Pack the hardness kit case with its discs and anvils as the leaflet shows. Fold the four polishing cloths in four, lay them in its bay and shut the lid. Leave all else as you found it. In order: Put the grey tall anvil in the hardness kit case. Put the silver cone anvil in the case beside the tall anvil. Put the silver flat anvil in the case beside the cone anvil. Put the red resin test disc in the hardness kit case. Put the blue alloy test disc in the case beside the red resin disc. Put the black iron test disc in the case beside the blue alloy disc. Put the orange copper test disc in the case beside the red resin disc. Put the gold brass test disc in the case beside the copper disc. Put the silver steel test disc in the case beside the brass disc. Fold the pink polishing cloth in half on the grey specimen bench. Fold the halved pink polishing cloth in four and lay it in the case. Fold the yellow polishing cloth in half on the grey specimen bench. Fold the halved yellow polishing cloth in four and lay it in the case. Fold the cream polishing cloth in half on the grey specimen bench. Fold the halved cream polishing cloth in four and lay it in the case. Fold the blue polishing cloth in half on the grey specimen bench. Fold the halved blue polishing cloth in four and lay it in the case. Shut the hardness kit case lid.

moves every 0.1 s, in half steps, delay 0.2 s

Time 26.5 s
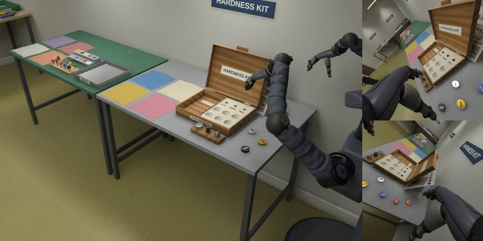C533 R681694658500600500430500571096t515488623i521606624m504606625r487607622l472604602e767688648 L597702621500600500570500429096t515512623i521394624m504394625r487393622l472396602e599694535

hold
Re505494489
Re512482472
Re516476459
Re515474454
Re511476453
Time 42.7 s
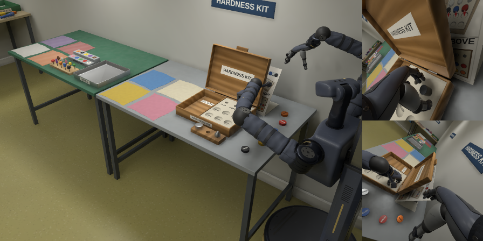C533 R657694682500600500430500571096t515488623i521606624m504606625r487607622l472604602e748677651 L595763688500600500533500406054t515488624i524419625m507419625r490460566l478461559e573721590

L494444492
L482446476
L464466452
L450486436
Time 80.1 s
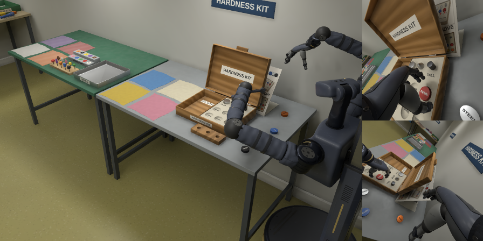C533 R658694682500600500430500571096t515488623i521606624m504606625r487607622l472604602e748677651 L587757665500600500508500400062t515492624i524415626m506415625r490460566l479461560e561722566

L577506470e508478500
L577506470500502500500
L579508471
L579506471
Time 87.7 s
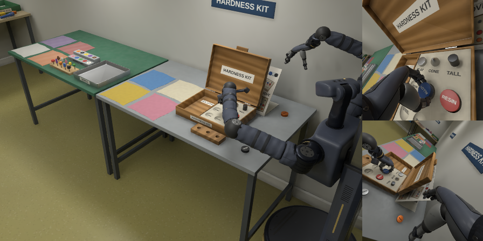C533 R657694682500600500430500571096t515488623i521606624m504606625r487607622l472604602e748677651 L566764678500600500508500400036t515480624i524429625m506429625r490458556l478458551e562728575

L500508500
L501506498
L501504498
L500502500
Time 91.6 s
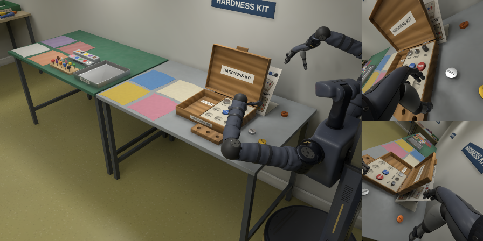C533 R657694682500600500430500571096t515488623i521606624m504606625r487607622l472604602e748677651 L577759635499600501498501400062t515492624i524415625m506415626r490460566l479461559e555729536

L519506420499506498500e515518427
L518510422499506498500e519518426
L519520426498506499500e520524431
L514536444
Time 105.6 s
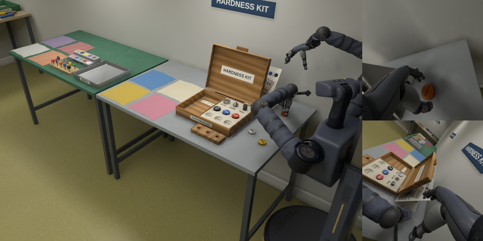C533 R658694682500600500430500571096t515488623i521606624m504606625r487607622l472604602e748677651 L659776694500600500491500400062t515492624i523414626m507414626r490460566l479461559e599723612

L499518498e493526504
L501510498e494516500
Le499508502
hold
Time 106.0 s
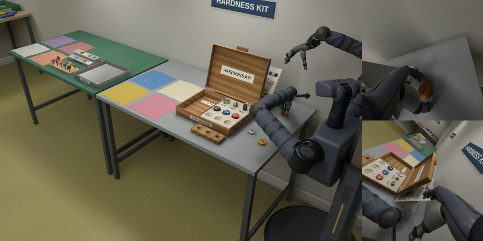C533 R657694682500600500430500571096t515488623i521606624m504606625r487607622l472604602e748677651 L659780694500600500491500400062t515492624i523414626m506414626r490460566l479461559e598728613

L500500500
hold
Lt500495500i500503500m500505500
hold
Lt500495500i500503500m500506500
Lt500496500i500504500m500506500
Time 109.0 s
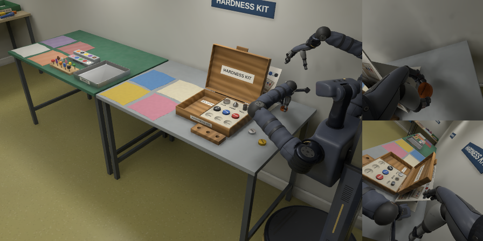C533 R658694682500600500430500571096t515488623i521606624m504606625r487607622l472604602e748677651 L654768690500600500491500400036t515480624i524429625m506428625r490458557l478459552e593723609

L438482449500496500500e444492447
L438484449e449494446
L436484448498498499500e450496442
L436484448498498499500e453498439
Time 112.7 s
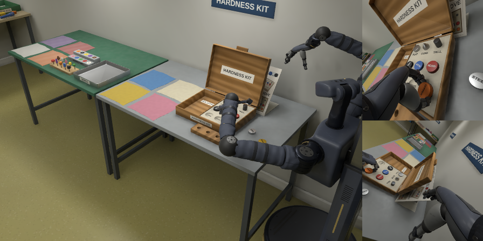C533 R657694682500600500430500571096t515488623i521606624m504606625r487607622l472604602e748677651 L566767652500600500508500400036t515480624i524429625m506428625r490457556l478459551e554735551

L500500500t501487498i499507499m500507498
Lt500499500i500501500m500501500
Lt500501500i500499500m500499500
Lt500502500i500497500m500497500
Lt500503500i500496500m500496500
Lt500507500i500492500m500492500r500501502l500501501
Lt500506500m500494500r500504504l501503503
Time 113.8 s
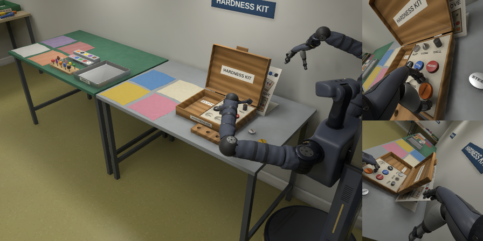C533 R657694682500600500430500571096t515488623i521606624m504606625r487607622l472604602e748677651 L566767652500600500508500400054t515488624i524419625m506419625r490459559l478461554e554735551

Lr500499503
Lr500500502l500500502
hold
Lr500501501l501500502
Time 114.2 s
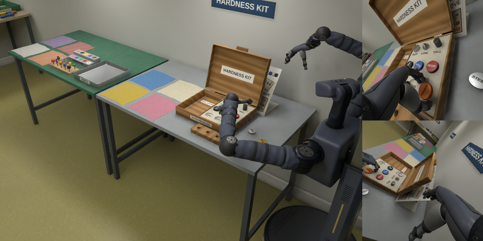C533 R657694682500600500430500571096t515488623i521606624m504606625r487607622l472604602e748677651 L566767652500600500508500400054t515488624i524419625m506419625r490458564l478461558e554735551

L500492500t500504500i500496500m500495500r500501501
L500480500
L503464497r500501501
L510450493m500499500e505472497
L528456481500502500500
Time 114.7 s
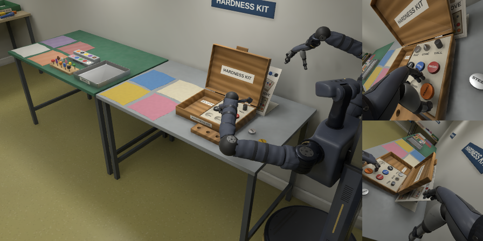C533 R657694682500600500430500571096t515488623i521606624m504606625r487607622l472604602e748677651 L566764652500600500508500400061t515491624i524415625m506415625r490459566l479461559e555734551

L550478464500508500500
L563496454500512500500
L566502450500512500500
L568502451498510499500e499496468
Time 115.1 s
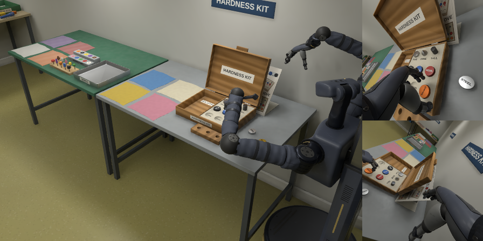C533 R658694682500600500430500571096t515488623i521606624m504606625r487607622l472604602e748677651 L574757647500600500504500400062t515492624i524415625m506414625r490460566l479461559e555730549

L568504451498510499500e501492473
L568504451500512500500e501494473
L568504453501512498500
L566504452499512498500
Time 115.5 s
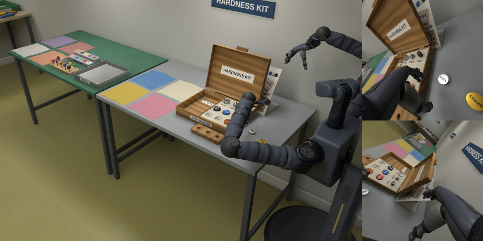C533 R658694682500600500430500571096t515488623i521606624m504606625r487607622l472604602e748677651 L589757636499600500496500400062t515492624i524415625m506414625r490460566l479461559e555729542

L566504450498510499500
L563514454500510500500
L557532460500510500500
L539550474
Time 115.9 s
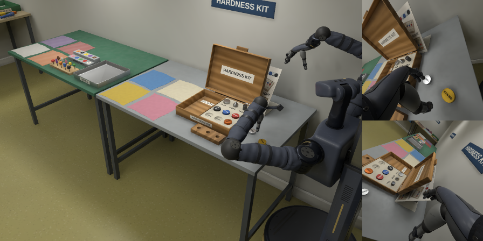C533 R657694682500600500430500571096t515488623i521606624m504606625r487607622l472604602e748677651 L603759626500600500488500401062t515492624i524415625m506414625r490460566l479461559e555729537

L518562488e495520495
L505558497499502498500e497520495
L501544498
L501526498
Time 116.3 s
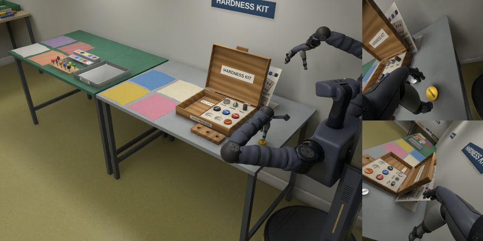C533 R657694682500600500430500571096t515488623i521606624m504606625r487607622l472604602e748677651 L611770621500600500484500401062t515492624i524415625m506414625r490460566l479461559e555732536

L500510500
hold
hold
hold
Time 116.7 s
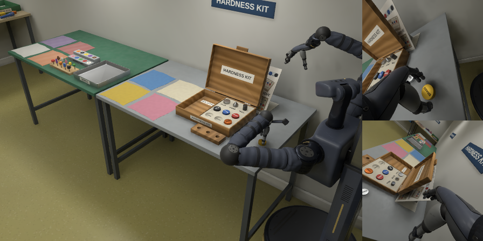C533 R657694682500600500430500571096t515488623i521606624m504606625r487607622l472604602e748677651 L611775621500600500483500401062t515492624i524415625m506414625r490460566l479461559e554735535

L500504500
L498510499
L498518499
L499522498
L499520498
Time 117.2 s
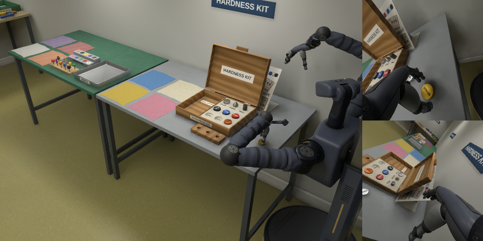C533 R657694682500600500430500571096t515488623i521606624m504606625r487607622l472604602e748677651 L610776621500600500483500401062t515492624i524415625m506414625r490460566l479461559e554735535

L501514498
L500506500
hold
hold
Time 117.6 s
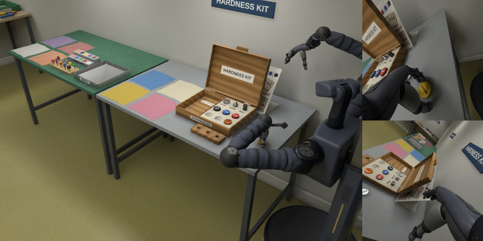C533 R657694682500600500430500571096t515488623i521606624m504606625r487607622l472604602e748677651 L610780620500600500483500401062t515492624i524415625m506414625r490460566l479461559e554738535

hold
Lt500495500i500505500m500505500
hold
Lt500495500i500505500m500505500
Lt500496500i500505500m500505500
Lt500496500i500505500m500505500
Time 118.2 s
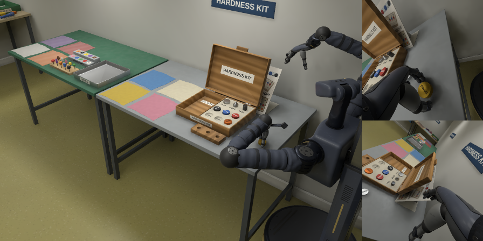C533 R657694682500600500430500571096t515488623i521606624m504606625r487607622l472604602e748677651 L610780621500600500483500401055t515488624i524419625m506418625r490460566l479461559e554738535

Lt500496500i500505500m500505500
Lt500496500i500505500m500505500
Lt500496500i500505500m500505500
Lt500496500i499500500m500505500
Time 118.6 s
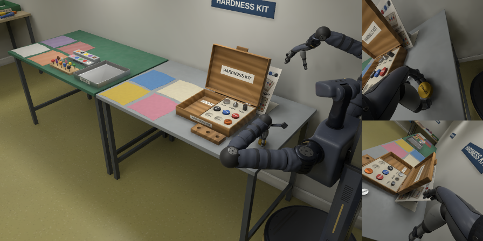C533 R657694682500600500430500571096t515488623i521606624m504606625r487607622l472604602e748677651 L610780621500600500483500401044t515484625i524425625m506424625r490460566l479461559e554738535

Lt500499500i500501500m500501500
Lt501489498i499506499m500504499r500500498l500500499
Lt501480496i499511498m500508497r500500497l500500497
Lt501481496i499509498r500500497l501500497
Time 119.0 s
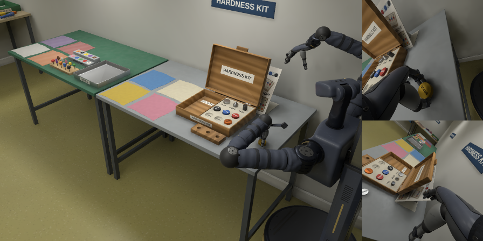C533 R657694682500600500430500571096t515488623i521606624m504606625r487607622l472604602e748677651 L610780621500600500483500401040t515482625i524427626m506427626r490460566l479461559e554738535

Lt501480496i499511498m500510497r500500497
Lr500500497l501499497
Lt502480495r500500497
Lt502479495r500500497l500500498
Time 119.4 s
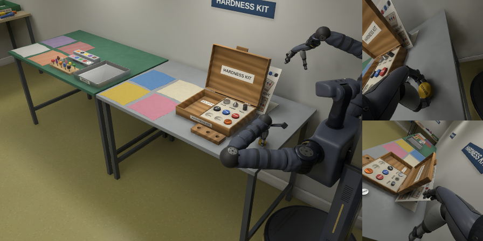C533 R657694682500600500430500571096t515488623i521606624m504606625r487607622l472604602e748677651 L610780621500600500483500401037t515480624i524428625m506428625r490460562l479461556e554738535

Lt502478495i498511497m500510497r500499497l500500498
Ll500500498
L500494500r500499498l500499498
L500480500
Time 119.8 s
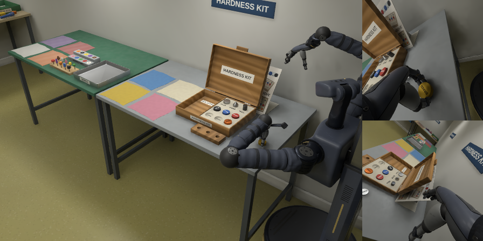C533 R657694682500600500430500571096t515488623i521606624m504606625r487607622l472604602e748677651 L610780621500600500483500401036t515480624i524428625m506428625r491460558l479460553e554738535

L500462500t502477494i499512497r499499499l500499499
L500444500t502475493i499513497m500512496l500499499
L496430505t503474493r499499499
L488424511i498514497r500499499
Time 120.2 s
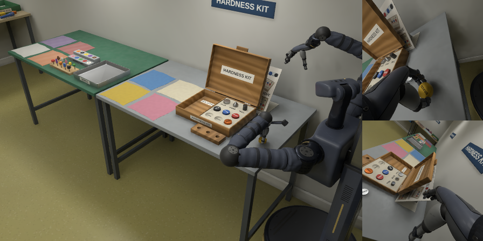C533 R657694682500600500430500571096t515488623i521606624m504606625r487607622l472604602e748677651 L610773620500600500483500401036t515480624i524429625m506428625r490459557l478459551e554734535

L471434521500498500500m499513496r500498499e505472505
L453456534500494500500e504482509
L439476545500492500500e500496515
L436490550500492500500e499502518
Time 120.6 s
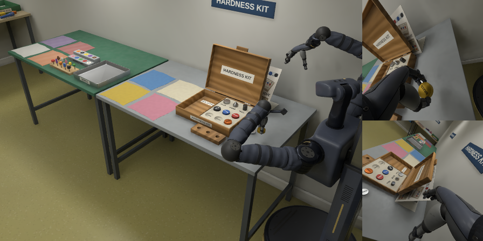C533 R657694682500600500430500571096t515488623i521606624m504606625r487607622l472604602e748677651 L606760624500600500485500401036t515480624i524429626m506429625r490457556l478459551e555730536

L434496550499492502500
L434498550501492502500
L436496550502494501500
L436496550500494500500
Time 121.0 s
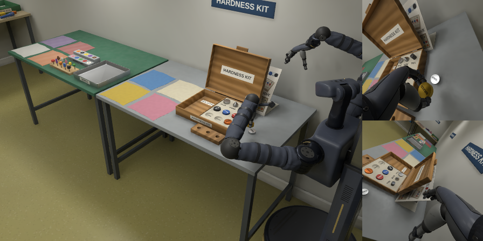C533 R657694682500600500430500571096t515488623i521606624m504606625r487607622l472604602e748677651 L591758634500600499491499400036t516480624i524429626m505429625r490457556l478459551e555729540

L434496550500492500500
L434498550502492501500e502498530
L436496550501492502500
L436494548501492502500
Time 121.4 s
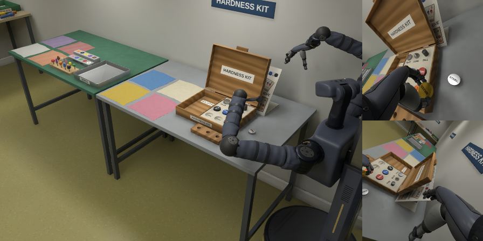C533 R657694682500600500430500571096t515488623i521606624m504606625r487607622l472604602e748677650 L577758645501600499496499400036t516480624i524429626m505429625r490457556l478459551e555731546

L436496548500494500500
L434496550500494500500
L441504546502494501500
L454518537502494501500
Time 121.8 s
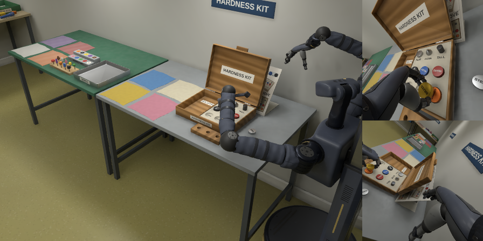C533 R657694682500600500430500571096t515488623i521606624m504606625r487607622l472604602e748677651 L562757656501600499501499400036t516480624i524429626m505429625r490457556l478459551e556731555

L471526523e503504518
L487528509e500506500
L499520502
L502510499t501474492m501512496
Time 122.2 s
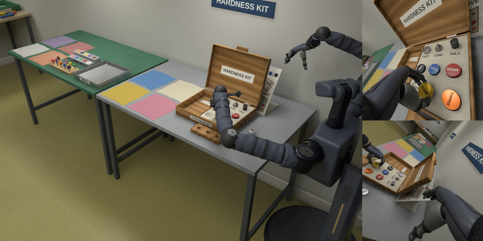C533 R657694682500600500430500571096t515488623i521606624m504606625r487607622l472604602e748677651 L553761663501600500504500400036t516480624i524429626m505429625r490457556l478459551e557733562

hold
hold
hold
hold
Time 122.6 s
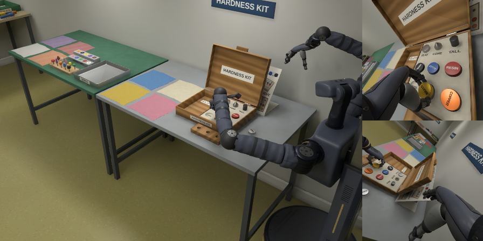C533 R657694682500600500430500571096t515488623i521606624m504606625r487607622l472604602e748677650 L553764663500600500504500400036t515480624i525429626m507429625r490457556l478459551e557734562

L500500500
L498502499
L499504498
L499506498
L500506500
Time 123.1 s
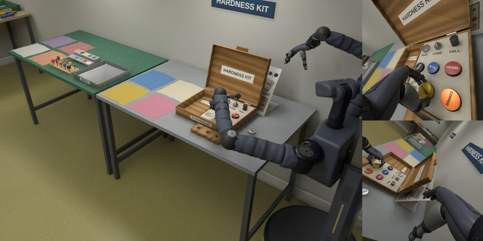C533 R657694682500600500430500571096t515488623i521606624m504606625r487607622l472604602e748677650 L553764663500600500504500400036t515480624i525429626m507429625r490457556l478459551e556734562

L500506500
L500506500t503474493i497514496
L501504498
hold
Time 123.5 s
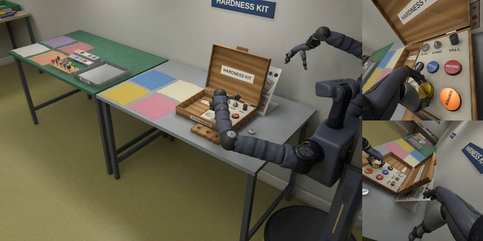C533 R657694682500600500430500571096t515488623i521606624m504606625r487607622l472604602e748677651 L553766663500600500504500400036t515480624i525429626m507429625r490457556l478459551e556735561

hold
hold
L500500500t501486497i499507498m500506498
Lt499500500i500501500m500501500
Lt500502500i500499500m500499500
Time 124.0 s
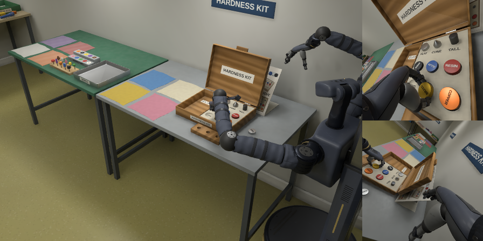C533 R657694682500600500430500571096t515488623i521606624m504606625r487607622l472604602e748677651 L553766663500600500504500400036t516480624i524429625m507429625r490457556l478459551e556735561

Lt500502500i500497500m500497500
Lt500503500i500496500m500496500
Lt500507500i500493500m500492500r500501502l500501501
Lt500505500i500493500r500500504l500502505
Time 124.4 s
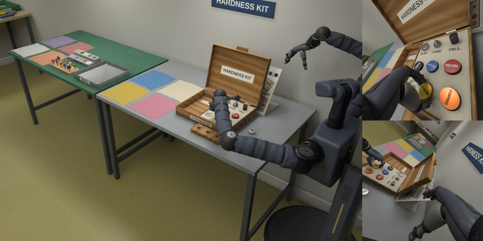C533 R657694682500600500430500571096t515488623i521606624m504606625r487607622l472604602e748677651 L553766663500600500504500400043t515483624i524425625m507426625r490457556l478459551e556735561

Lr500501504
Li500498500r500503504
Lr500503504l501500502
Lr500501505
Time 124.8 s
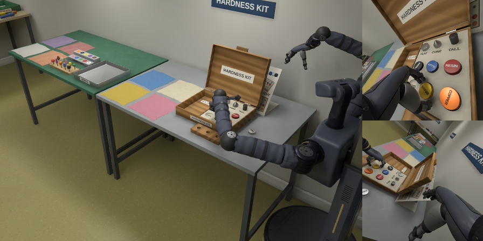C533 R657694682500600500430500571096t515488623i521606624m504606625r487607622l472604602e748677651 L553766663500600500504500400054t515488624i524419625m507419626r490459561l478461555e556735561

Ll501500502
Lt500499500r500500502l500500502
Lr500500501
Ll500500502
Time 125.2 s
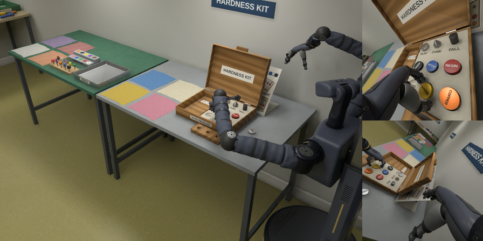C533 R657694682500600500430500571096t515488623i521606624m504606625r487607622l472604602e748677651 L553766663500600500504500400054t515488624i524419625m507419626r490460565l479461558e556735561

L500494500t500504500i500496500m500495500
L500482500
L504464499
L511450497
L530454490
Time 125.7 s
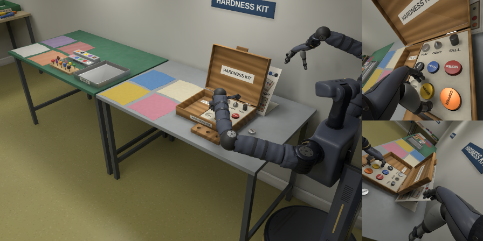C533 R657694682500600500430500571096t515488623i521606624m504606625r487607622l472604602e748677651 L553764663500600500504500400061t515491624i524415625m507415626r490460566l478461560e556735561

L554474480500498500500
L570490474e497484474
L574500473500498500500e498484477
L576502474
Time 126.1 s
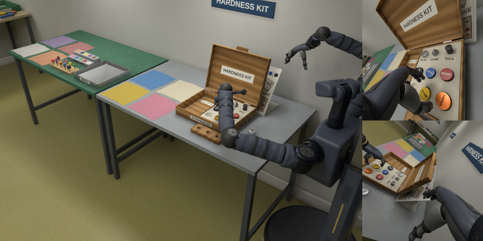C533 R657694682500600500430500571096t515488623i521606624m504606625r487607622l472604602e748677651 L561756660500600500505500400062t515492624i524415625m507414625r490460566l478461560e557731560

L576502474500498500500
L576500474
L577500472498498499500
L575502471
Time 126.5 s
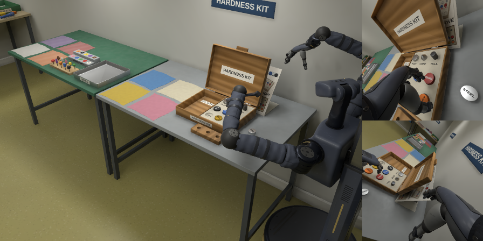C533 R657694682500600500430500571096t515488623i521606624m504606625r487607622l472604602e748677651 L578757654500600501506501400062t515492624i524415625m507414625r490460566l478461560e556728556

L576506474e504482499
L567520477500498500500
L555542482
L535558487
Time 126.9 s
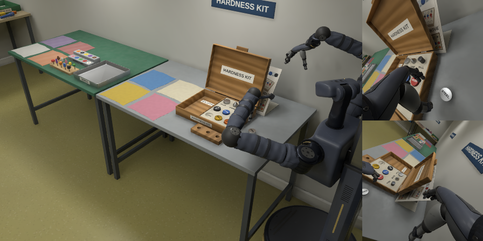C533 R657694682500600500430500571096t515488623i521606624m504606625r487607622l472604602e748677651 L595758649499600500507500400062t515492624i524415625m507414625r490460566l478461560e557725555

L514564496
L502556499
L500542500
L500524500
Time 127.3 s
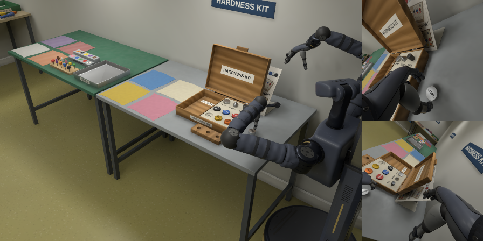C533 R657694682500600500430500571096t515488623i521606624m504606625r487607622l472604602e748677650 L601771647500600500508500400062t515492624i524415625m507414625r490460566l478461560e556730556

L500510500
hold
hold
L500506500
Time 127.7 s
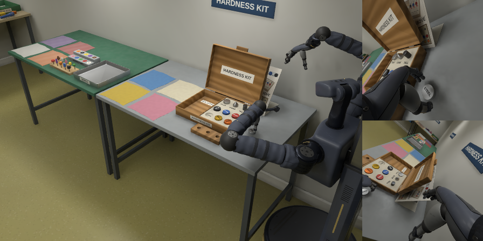C533 R657694682500600500430500571096t515488623i521606624m504606625r487607622l472604602e748677651 L601774647500600500508500400062t515492624i524415625m507414625r490460566l478461560e556731556

L500512500
L499518498
L499522498
L499518498
L501512498
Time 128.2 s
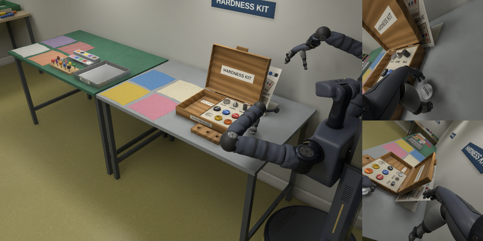C533 R657694682500600500430500571096t515488623i521606624m504606625r487607622l472604602e748677651 L601777646500600500508500400062t515492624i524415625m507414625r490460566l478461560e556733556

L500508500
hold
L500500500
hold
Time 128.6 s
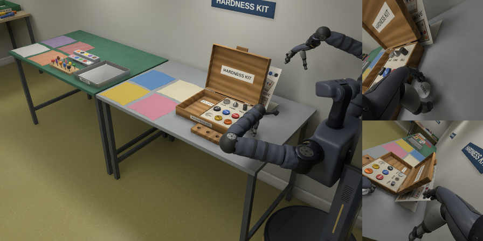C533 R657694682500600500430500571096t515488623i521606624m504606625r487607622l472604602e748677651 L601780646500600500508500400062t515492624i524415625m507414625r490460566l478461560e555735556

Lt500495500i500504500m500504500
Lt500494500i500505500m500505500
Lt500494500i500505500m500505500
Lt500496500i500505500m500505500
Lt500496500i500505500m500505500
Lt500496500i500505500m500505500
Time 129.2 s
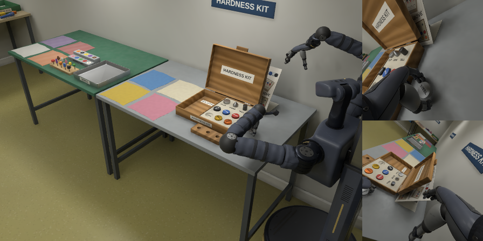C533 R657694682500600500430500571096t515488623i521606624m504606625r487607622l472604602e748677651 L601780646500600500508500400052t515486624i524419625m507419626r490460566l478461560e555735556

Lt500496500i500505500m500506500
Lt500496500i500505500m500506500
Lt500496500i500505500m500506500
Li500502499m500502499
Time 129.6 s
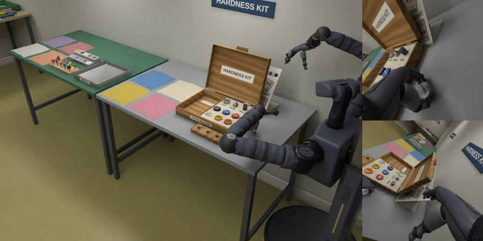C533 R657694682500600500430500571096t515488623i521606624m504606625r487607622l472604602e748677651 L601780646500600500508500400041t515482624i524426626m507426626r490460566l478461560e555735556

Lt501486498i499506499m499506498r500500498l500500498
Lt502476494i498510498m499510496r500500497l501500497
Lt502474493i498512497m499512496r500500497
Lt502474493i499514497m500514496r500500497l501499497
Lr500500497
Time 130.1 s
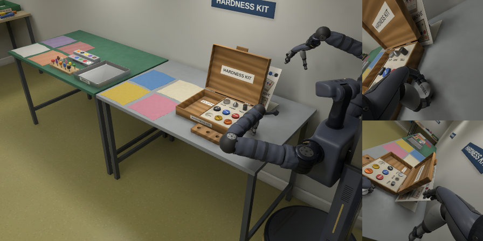C533 R657694682500600500430500571096t515488623i521606624m504606625r487607622l472604602e748677651 L601780646500600500508500400037t516480624i524428625m506428625r490460564l479461558e555735556

Lr500500497l500500498
Lr500500497l500500498
L500498500
L500488500r500499497l500499498e499490496
